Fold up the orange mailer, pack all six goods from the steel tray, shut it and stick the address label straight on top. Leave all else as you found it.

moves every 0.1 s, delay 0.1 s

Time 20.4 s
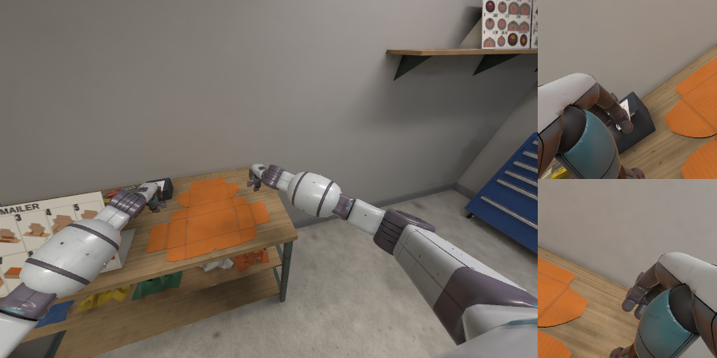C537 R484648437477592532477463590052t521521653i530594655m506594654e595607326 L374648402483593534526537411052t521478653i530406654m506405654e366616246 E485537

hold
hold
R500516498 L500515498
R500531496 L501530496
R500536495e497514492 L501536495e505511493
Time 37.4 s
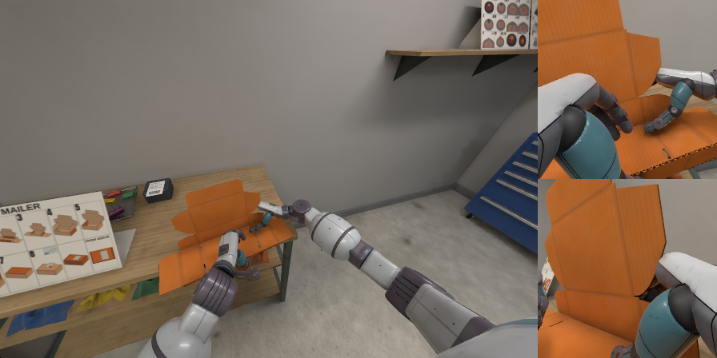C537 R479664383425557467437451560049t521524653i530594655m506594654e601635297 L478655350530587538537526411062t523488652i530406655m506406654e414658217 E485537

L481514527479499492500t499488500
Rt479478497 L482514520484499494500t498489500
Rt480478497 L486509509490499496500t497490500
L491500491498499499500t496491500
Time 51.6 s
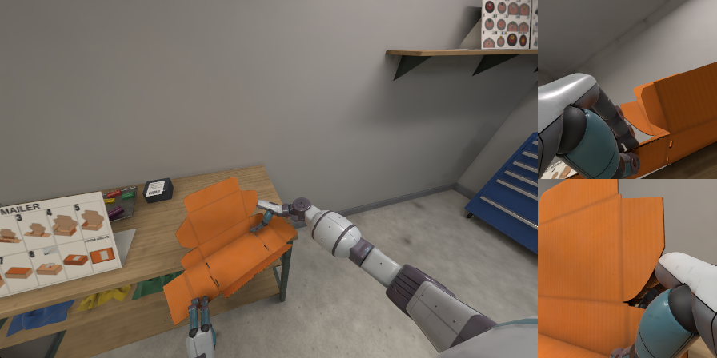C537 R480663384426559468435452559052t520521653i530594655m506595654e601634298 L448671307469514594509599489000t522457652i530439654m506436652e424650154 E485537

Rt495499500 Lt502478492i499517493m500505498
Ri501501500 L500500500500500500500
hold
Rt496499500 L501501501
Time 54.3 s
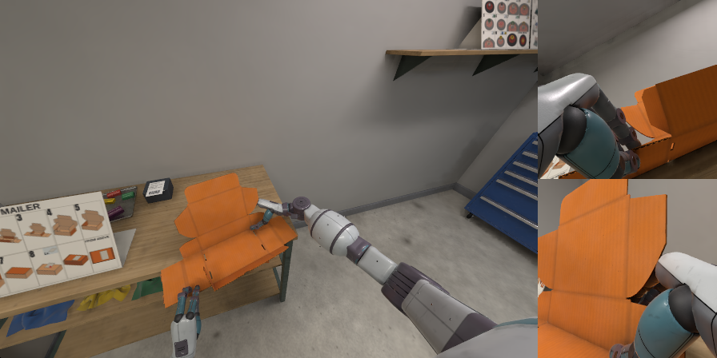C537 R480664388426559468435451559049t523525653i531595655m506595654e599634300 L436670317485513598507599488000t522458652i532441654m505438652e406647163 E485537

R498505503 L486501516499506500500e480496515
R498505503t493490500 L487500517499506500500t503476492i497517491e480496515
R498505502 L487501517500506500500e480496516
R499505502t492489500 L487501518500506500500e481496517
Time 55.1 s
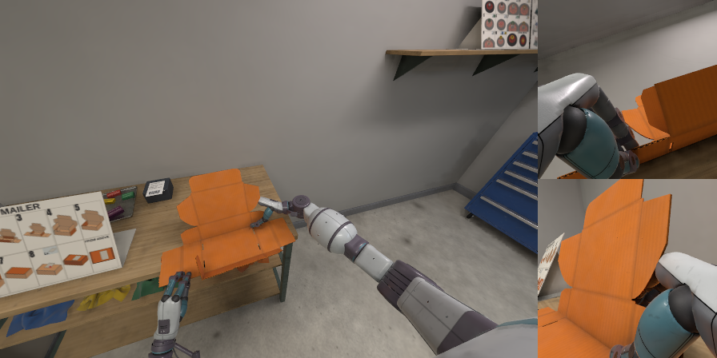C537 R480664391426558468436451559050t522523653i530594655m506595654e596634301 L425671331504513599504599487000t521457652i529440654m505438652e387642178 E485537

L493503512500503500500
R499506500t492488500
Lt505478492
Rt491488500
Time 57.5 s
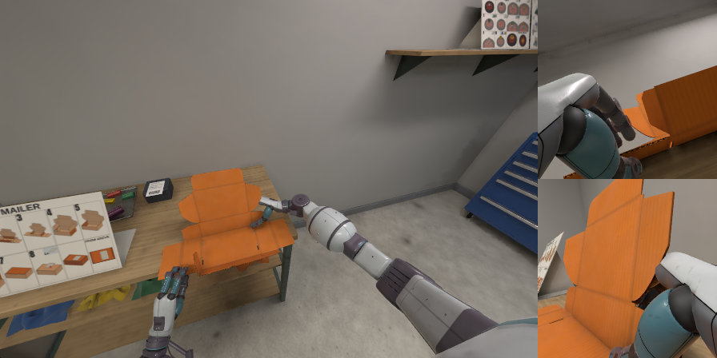C537 R480664391426559468436452559051t522522653i530594655m506595654e596633302 L423672326505515599504599485024t521464653i530420655m505419654e382638176 E485537

L497493475494498499500
L496480486488498497500e492481469
L497470498482497496500e495481467
L500468503482497496500e501487472
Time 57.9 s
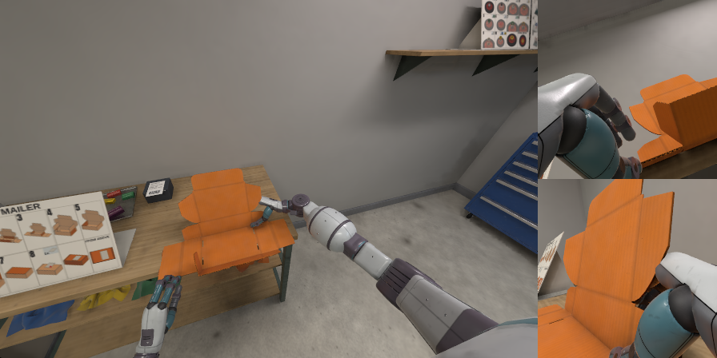C537 R480664391426559468436451559051t522522653i530594655m506595654e596633302 L422665320503532595509594468024t521464653i530420655m505419654e379630163 E485537

L501473504485498496500e515500474
L500477505486498497500e529510475
L500478505487498497500e528512482
L501479507490499498500e510505495
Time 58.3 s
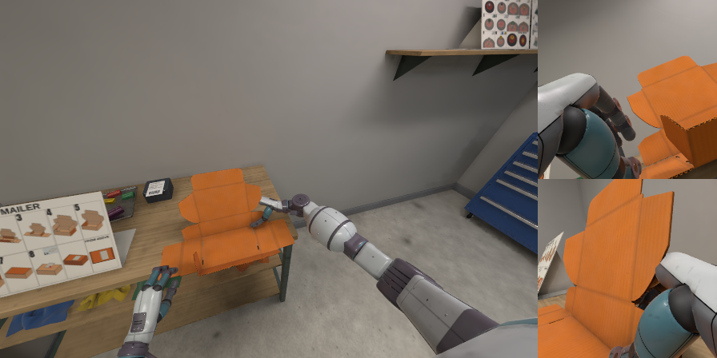C537 R479664391426559468436451559051t522522653i530594655m506595654e596633302 L422654321503552585514584448024t521464653i530420655m505419654e388632154 E485537

L502484508491500499500
L502485509491499499500
Rt491487499 L502488508490499499500
L503488508490499499500
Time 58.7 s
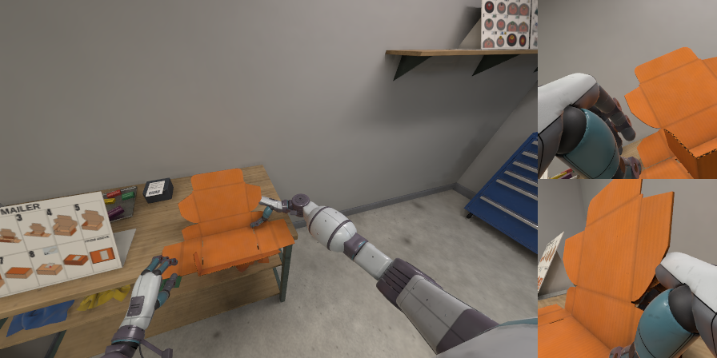C537 R480664391426559468435452559051t522522653i530594655m506595654e596633302 L423648324503563577516576437024t521464653i530420655m505419654e376626161 E485537

L505485512487500499500e461478538
Rt491487500 L508483517484500500500e465482548
L510483520482500500500e473489553
L512486522481501501500e485499555
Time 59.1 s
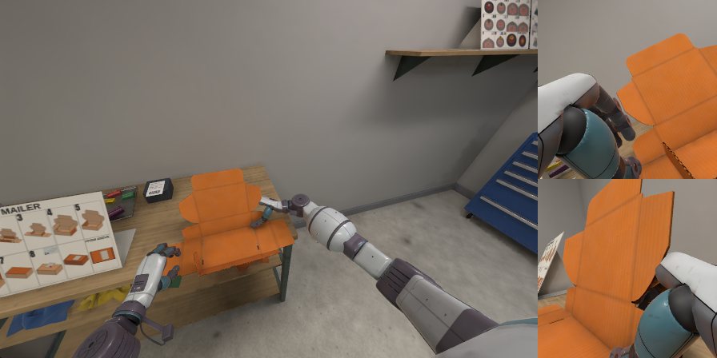C537 R480664391426559468436451559052t522522653i530594655m506595654e596633302 L426642330503578562517561423024t521464653i530420655m505419654e362620180 E485537

L514488524481502501500e495508557
Rt491487500 L516488526481502501500e506516561
L520491530479503501500e519526570
L526495534478505500500e531529578
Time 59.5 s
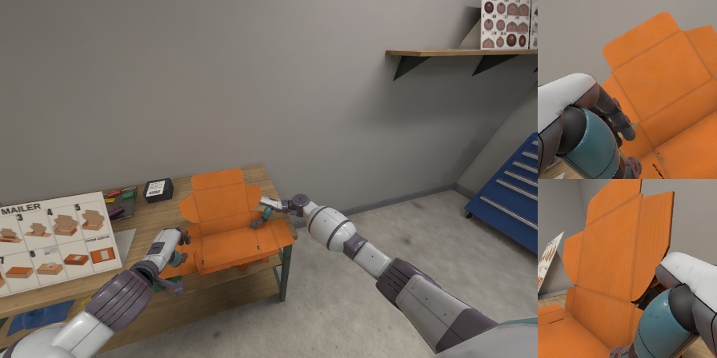C537 R480664392426559468435451559052t522522653i530594655m506595654e596633302 L434638340503593537513537408024t521464653i530420655m505419654e365627207 E485537

L532502536478506499500e532521580
Rt492487499 L533507535481506499500
L530518530484505499500
L524528524488504499500
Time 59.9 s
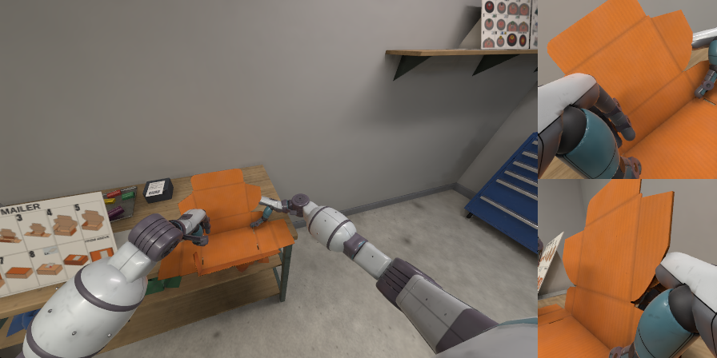C537 R479664391426559468435452559052t523522653i530594655m506595654e596633302 L449644353506600506504506400024t521464653i530420655m505419654e378634237 E485537

Rt491487500 L516538517493503500500
L509544511496502500500
L504545506
L500541503
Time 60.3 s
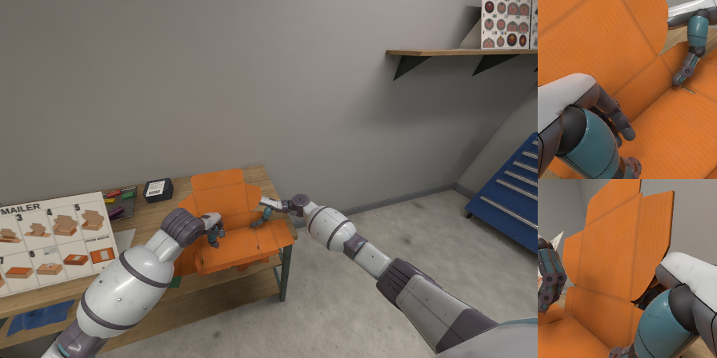C537 R479664391426559468435452559052t523522653i530594655m506595654e596633302 L453659358506600500501500400024t521464653i530420655m505419654e385637241 E485537

L499533501501499501500e502506488
Rt491488500 L499524500
L500512500501500500500
hold
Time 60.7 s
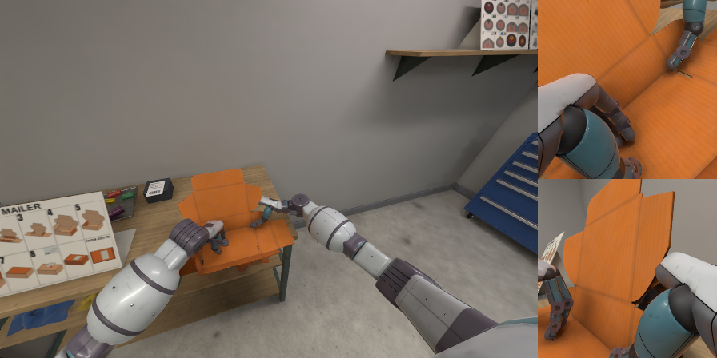C537 R479664392426559468436451559051t521522653i530594655m506595654e595633303 L453667359505600501501501400024t521464653i530420655m505419654e386639239 E485537

Lm501500500
L499511500
R499506500t492484500i500503500m500503500
R499502500t492483500 Lm500500501
R499499500t492482499 Lt501501500
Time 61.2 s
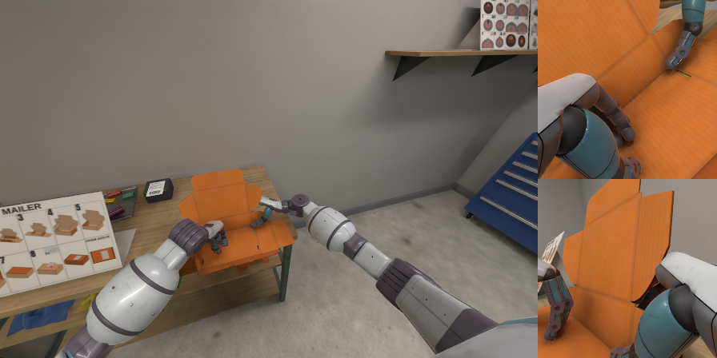C537 R479664392426559468435451559054t520522653i530596655m506597654e596633303 L453667358505600500501500400024t521464653i530420655m506420654e386639239 E485537

R500497499
R501497496500501500500t495484499
R501499492499503499500
R500501490499504499500t498491500 Lt501500501
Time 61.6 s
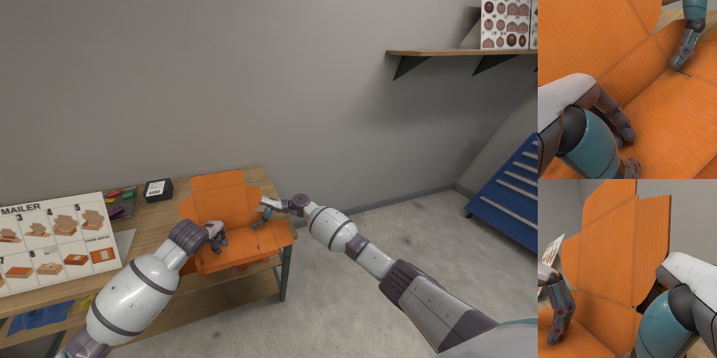C537 R480662389426559469436452561065t517511653i530597654m506597654e599633300 L453667358505600501501501400024t521465653i530420654m506421654e386639238 E485537

R499501488499504499500t500496500
R499502488498504499500t501499500
R499502488498504499500t502502501 Lm500498502
R498503488499503500500t503505501e513499492
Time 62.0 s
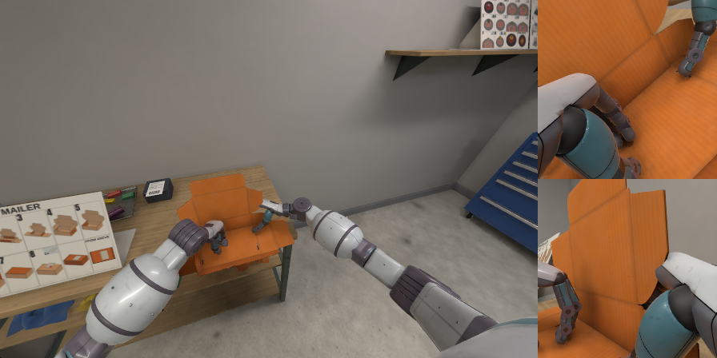C537 R480662385425559471440455566067t516510653i530597654m506597654e604634296 L452667358505600500501500400024t521465653i530420655m506421654e385639238 E485537

R497506490499502500500t505505501e508501493
R496509492499502500500t508504501 Lt502499500
R494512494t508507500i500493499m500497499 Lm500497501
R493516495t507516499i500487499m500493499 Lm500496501
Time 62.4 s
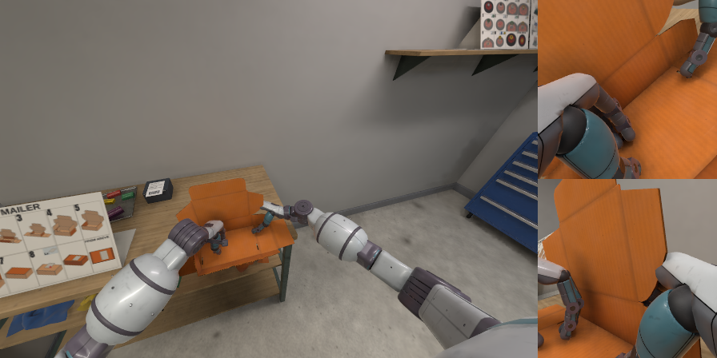C537 R481663383425560473440456567058t516518653i530596654m506597654e607633295 L452667358505600501501500400024t521465653i530420655m506421654e385639239 E485537

R492519495t506518498i500486498m500493499
R491519496t504509499i500492499m500497500
R490516496t501506500i500491499m500495500
Rt499501501i500493500m500497501 Lt505499501
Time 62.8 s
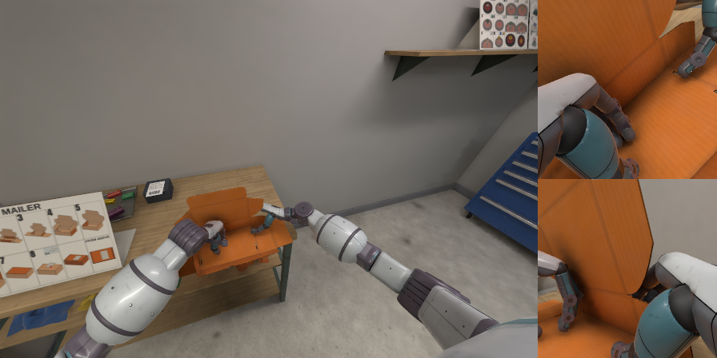C537 R482666383425561472440457567041t524528651i530591654m506590653e606634295 L452667358504600500501500400025t518465653i530420655m506420654e385639239 E485537

Rt498498502i500494500 Lt506499501
Rt498496501i500496499m500501500
R488511496t498495501i500496499m500501500 Lt507499500m499497501
R490508497t498494501i500499500m500503500 Lt508499500
R493504497t498493501i500502500m500505500
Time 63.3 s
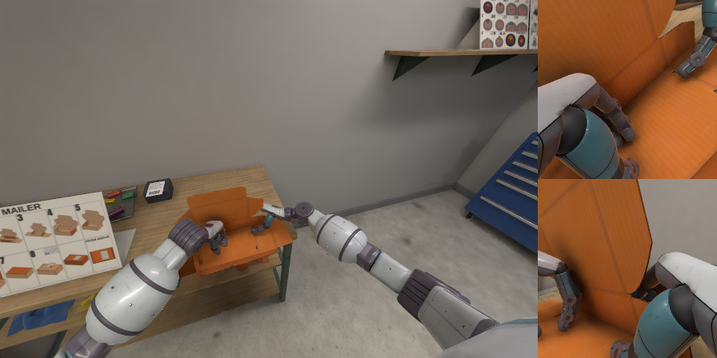C537 R482666384425560472440457567041t524528652i530591654m506589654e606633295 L452667358504600500501500400025t518465653i530420655m506420654e385639239 E485537

R496501497t498493501i500504500m500506500 Lt509498500
R498498498t498492501i500504500m500505500
R497497499t499492502i501502500 Lt509497500m500496502
R496496500t499493501
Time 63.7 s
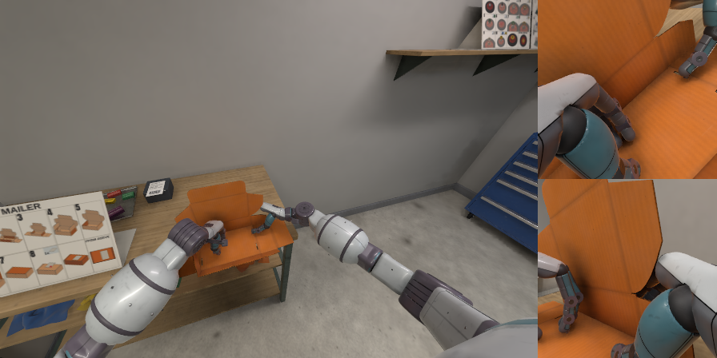C537 R482664383425560473441456567053t521523653i529597655m506595654e608634294 L453667358505600500501500400026t520466653i530420655m505420654e385639238 E485537

R494497501501499501500t500495501i501499500 Lt508496500
R492498501501498501500 Lm500496502
R491498501501498501500t501501500i500498500
R492499501t501503500 Lm501496502
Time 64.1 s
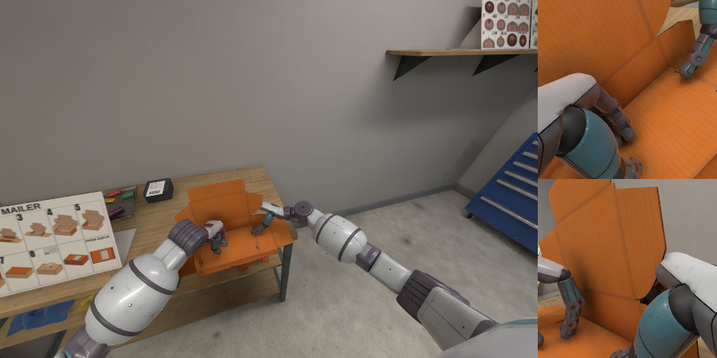C537 R480662383424559472440454566059t521517654i530597655m506596654e605634295 L452667358505600500501500400024t523465653i530420655m505420654e385639238 E485537

Lt505497500
Lt504497500
Lt503497500
Lt502497500
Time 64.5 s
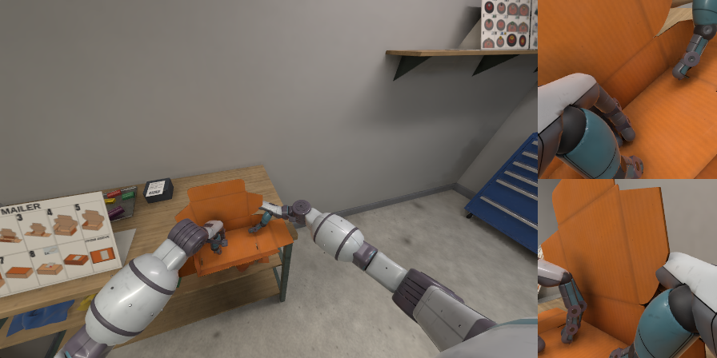C537 R478662383424559472440454565055t521520654i530595655m506596654e604634295 L452667358505600500501500400024t524464654i530420655m506420654e385639238 E485537

R499503500 Lm500496502
R499506501 Lt501497499
R499510501e499500501
R500511500 Lt500498499
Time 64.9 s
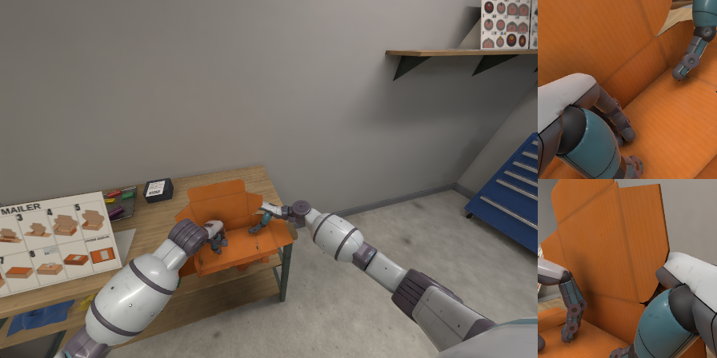C537 R478664383424559471440454565055t521520654i530595655m506596654e604635295 L452667358505600501501501400024t524464653i530420655m506420654e386639238 E485537

R500510501 L501509499
R500512501 L501502499
R499512500t496498500 L501491498501499499500t499500500i500497500m500493502
R498510500501500500500t493495500 L501471496t498506500i500494500m500490501
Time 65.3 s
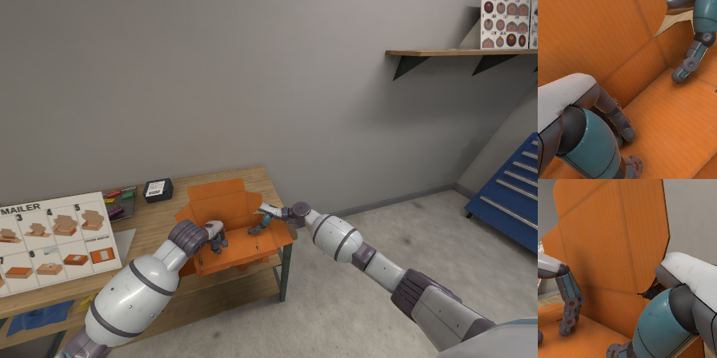C537 R479666383424559471440455566050t528525653i530596655m506596654e603635295 L453665357505600501502501400025t524463653i530419655m506416656e385639238 E485537

R498508499t490493500 L498454494502498499500t498510500i500491500m500493499
Rt488492500 L495450492502498499500t498512500i500490500m500494498
Rt487492500 L491456490502498498500t499510500i500492500m500496499
Rt485491500 L483465487503498496500e481489489
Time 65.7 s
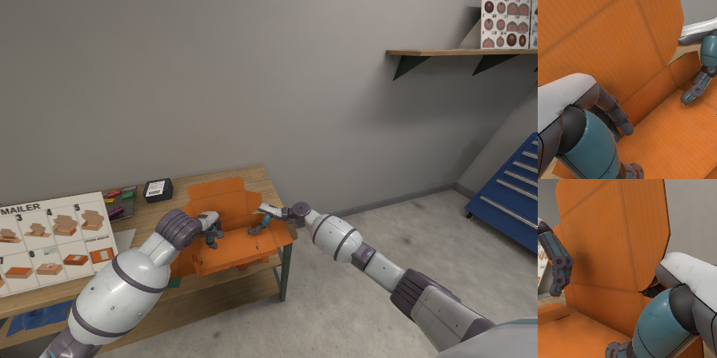C537 R479666383425559471439455565050t528525653i530596655m506596654e603635295 L451645354507600505504505400048t521476653i530408655m506407654e382636240 E485537

Rt484490500 L473476482503497494500
Rt483489499 L462489478504497491500
Rt482488499 L455499477505497489500
Rt481488499 L452507480504498488500
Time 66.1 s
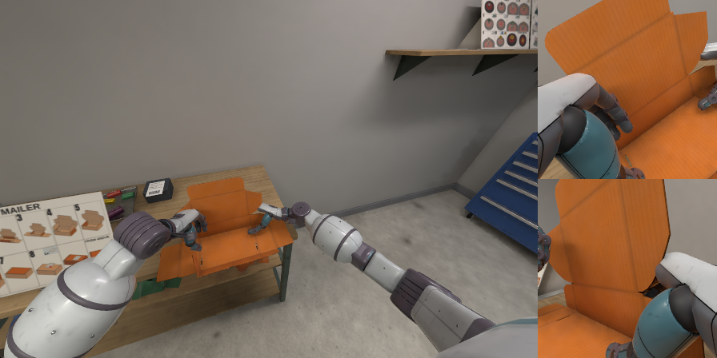C537 R479666383424558470440455566051t527524653i530596655m506596654e603635295 L437638345518598512510511401052t521478653i530406655m506406655e370631222 E485537

Rt480487499 L452514485503499487500
Rt479487499 L452522490501500486500
Rt479486499 L453527496500501486500
Rt478485498 L456527504501501487500
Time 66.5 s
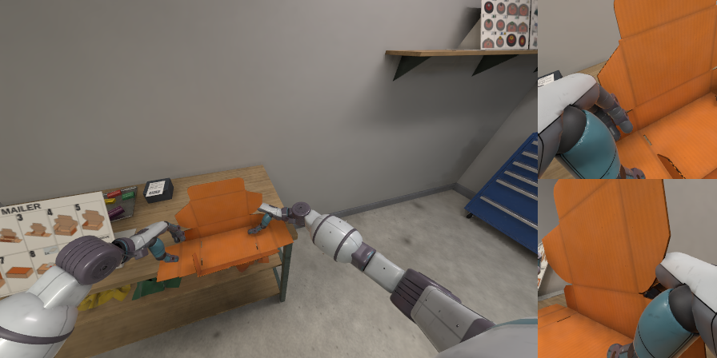C537 R478665383424558470440455566051t525524653i530596655m506596654e603635296 L417646341537592515512511401052t521478653i530406655m506406655e360622200 E485537

Rt477485498 L460527512501500489500
Rt477484498 L468526523500500491500
Rt476484498 L475524534500500494500
Rt476483498 L480522542501500496500
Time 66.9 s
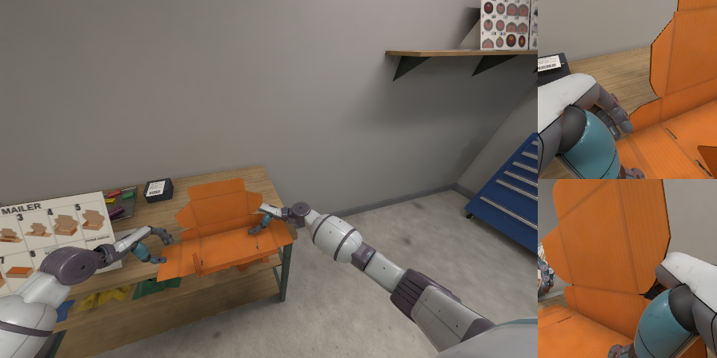C537 R478665383424558470440455566052t524523653i530596655m506596654e603635296 L404656350550586515512510401052t521478653i530406655m506406655e360621203 E485537

L486519545501499496500
Rt475483497 L498515539501499495500
Rt475482496 L511512529501498495500
Rt474482496 L527509518501497494500
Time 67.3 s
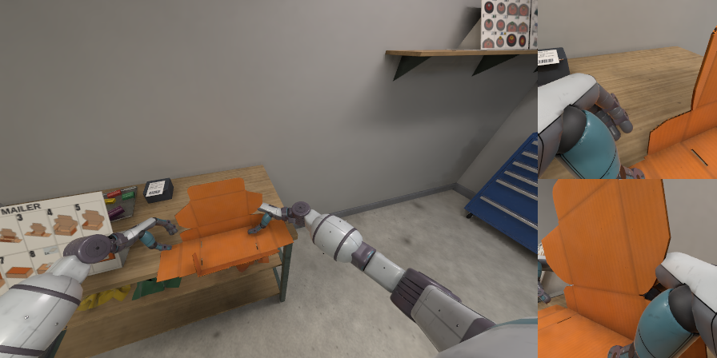C537 R478665383424558470440456566052t524523653i530596655m506596654e603635296 L402662365556581517514511402052t521478653i530406655m506406655e366628216 E485537

Rt473481496i500499499 L534505510501497493500
Rt492495500i500497499m500499500 L523502504501499495500
Rt497505500i500493500m500497500 L507501502
Rt498513498i500488499m500495499
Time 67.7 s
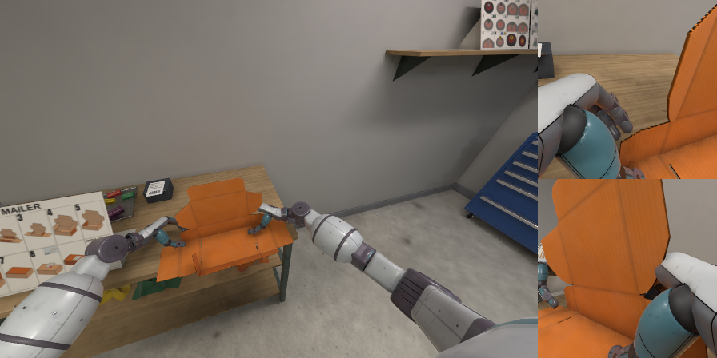C537 R478666383424558470440456566049t527525652i530595654m506595654e603635295 L412663368561577519517510402052t521478653i530406655m506406655e371632218 E485537

Ri500490499
Rt495505500i500490499m500495500
Rt496498501i500493499
Rt497495502i500495500
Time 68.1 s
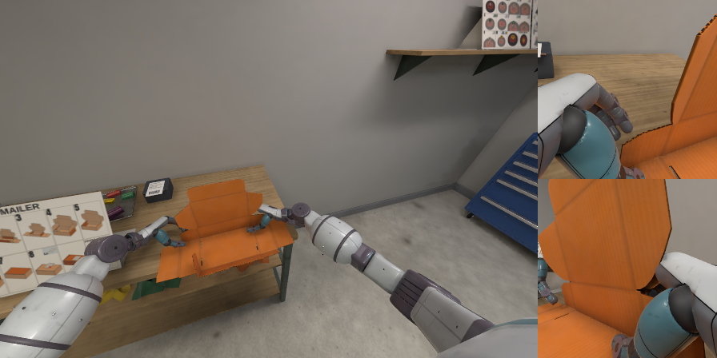C537 R478667383424559471440454565031t525536651i530588654m506589654e603635294 L412662367561577519517511402052t521478653i530406655m506406655e371632217 E485537

Rt497494501i500497500 L500502498
Rt496493501i500498500 L500502499
Rt496492501i500499500
hold
